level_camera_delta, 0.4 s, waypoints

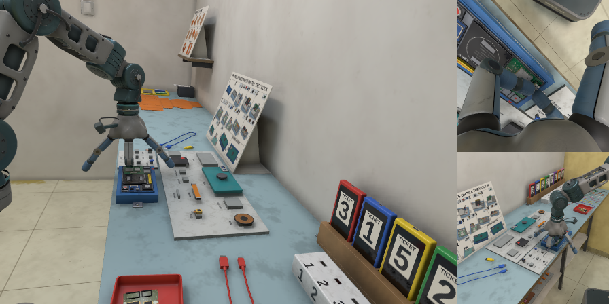R -246 365 854, 5 100 -6, -27 7 96, 1, tips 0 -9 128, 116 0 144, 0 11 128, -117 0 144. Camera 389, 3 31 95, 99 -11 0

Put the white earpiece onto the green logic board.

R500506500500500500499t500501499i500500500m500499499r502500502
